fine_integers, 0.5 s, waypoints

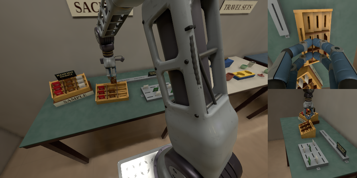R 835 170 172, 0 0 -100, -99 14 0, 0, tips 18 -6 147, 18 7 147, -18 7 146, -18 -6 146. Camera 306 168 527, 71 -20 -68, -27 -96 0
83545,17021,17176,20567,-23706,39,0,1847,-630,14664,1842,691,14705,-1842,742,14587,-1842,-624,14629

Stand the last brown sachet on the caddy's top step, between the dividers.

83730,19297,16928,20754,-23581,5,0,1843,86,14349,1842,-355,14261,-1842,-87,14207,-1842,208,14281
